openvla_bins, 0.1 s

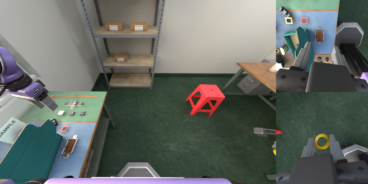R 557 236 353, 41 70 59, -27 71 -65, 35. L -393 60 398, 0 68 73, 98 14 -13, 51. Base. Head 0 47. Camera 1394, 0 -68 -73

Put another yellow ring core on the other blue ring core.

128 128 128 128 128 128 0 123 128 127 128 128 128 139 128 128 128 128 128
